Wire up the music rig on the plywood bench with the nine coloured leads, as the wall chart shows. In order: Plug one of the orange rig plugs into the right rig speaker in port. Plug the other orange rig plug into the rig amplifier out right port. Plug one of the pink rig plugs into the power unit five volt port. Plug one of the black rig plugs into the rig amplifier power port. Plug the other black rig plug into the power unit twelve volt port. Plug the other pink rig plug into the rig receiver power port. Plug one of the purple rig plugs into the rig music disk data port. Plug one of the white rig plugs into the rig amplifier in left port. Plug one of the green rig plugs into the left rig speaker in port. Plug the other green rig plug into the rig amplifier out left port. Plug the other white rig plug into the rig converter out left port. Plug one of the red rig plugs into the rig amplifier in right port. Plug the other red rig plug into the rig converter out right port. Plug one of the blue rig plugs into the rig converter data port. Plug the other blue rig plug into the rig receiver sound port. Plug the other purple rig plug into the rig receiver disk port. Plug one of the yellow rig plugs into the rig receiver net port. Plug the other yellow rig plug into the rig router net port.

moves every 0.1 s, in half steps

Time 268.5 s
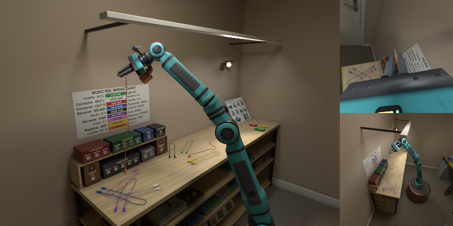C514 R431520536413549490457436564010

hold
hold
hold
hold
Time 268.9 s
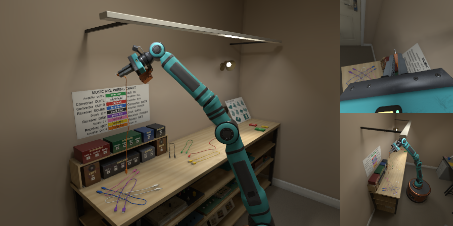C514 R431520536413549490457436564010

hold
hold
hold
hold
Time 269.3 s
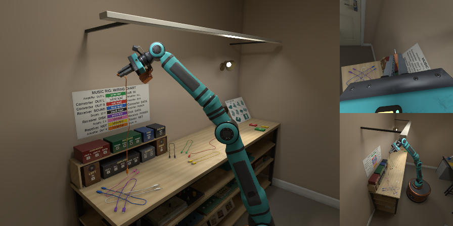C514 R431520536413549490457436564010

hold
hold
hold
hold
